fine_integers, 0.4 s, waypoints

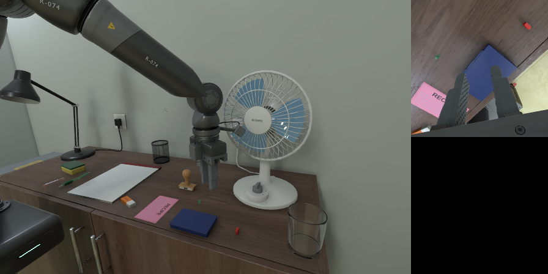R 514 392 117, 1 3 -100, 81 -59 -1, 30. Camera 723 -80 383, -40 88 -27, 91 40 -4
51352,39202,11651,-27808,-14160,-288,2963

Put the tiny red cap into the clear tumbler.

59750,35805,7497,-29010,-12282,69,2963
